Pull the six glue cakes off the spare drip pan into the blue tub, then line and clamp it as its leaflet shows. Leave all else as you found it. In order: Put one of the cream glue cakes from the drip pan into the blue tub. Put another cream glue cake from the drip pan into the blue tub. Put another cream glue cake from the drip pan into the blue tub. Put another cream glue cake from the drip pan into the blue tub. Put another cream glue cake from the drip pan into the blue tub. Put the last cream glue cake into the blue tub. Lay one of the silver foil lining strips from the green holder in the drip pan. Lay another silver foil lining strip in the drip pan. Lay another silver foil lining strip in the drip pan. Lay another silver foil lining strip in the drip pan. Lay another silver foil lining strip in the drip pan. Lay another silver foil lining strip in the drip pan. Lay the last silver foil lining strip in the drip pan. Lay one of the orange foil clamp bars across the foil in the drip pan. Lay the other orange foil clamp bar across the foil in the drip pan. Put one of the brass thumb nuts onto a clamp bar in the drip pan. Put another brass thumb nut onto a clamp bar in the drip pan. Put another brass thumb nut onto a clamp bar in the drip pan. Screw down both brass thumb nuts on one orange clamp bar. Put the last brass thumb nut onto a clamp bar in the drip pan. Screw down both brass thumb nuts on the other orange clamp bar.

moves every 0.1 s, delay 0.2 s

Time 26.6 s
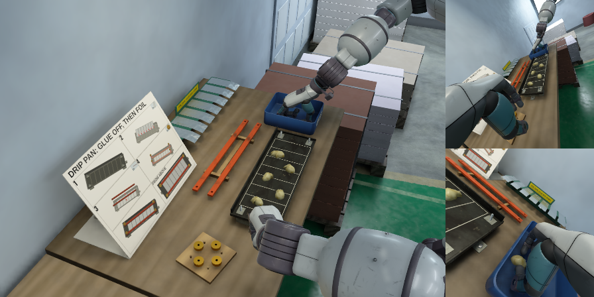C539 R570735580504600499403504525016t524532633i526583635m508555592e679629633 L524698405497598517520517403034t521469653i530415655m506415654e622624316

R499456496500496500500e506475499
R494474489500490500500e499485498
R488490482500485499500e490491496
R487502479500483499500e482495493
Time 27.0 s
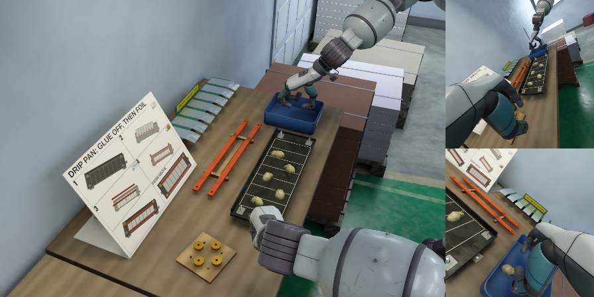C539 R569715579503600499402503520019t524531633i526586635m508555592e683618633 L524698405497598517520517404034t521469653i530415655m506415654e621624316

R486501479500482500500
R488502478499481500500
R489501479499481500500
R489501479499482500500
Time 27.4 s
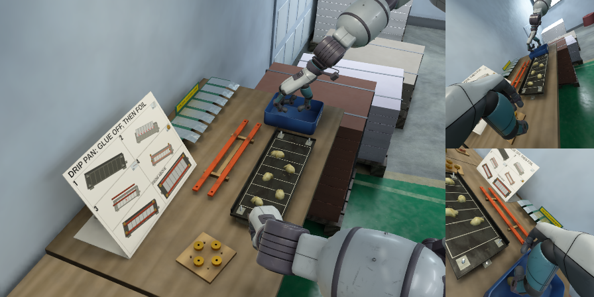C539 R564715570504600501400504494019t524531633i526586635m508555592e677615631 L524698405497599517520517403034t521469653i530415655m506415654e622624316

R488502479500482500500e480493490
R487502478500481500500e479493489
R487501478499481500500
R488502478499482500500
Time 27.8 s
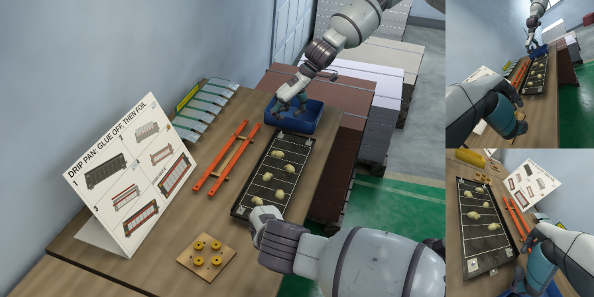C539 R559715561503600502406504466019t524531633i526586635m508555592e669612627 L524698405497599517520517403034t521469653i530415655m506415654e622624316

R488502479499482500500
R488502479500482500500
R488501478500481500500
R488502478499481500500
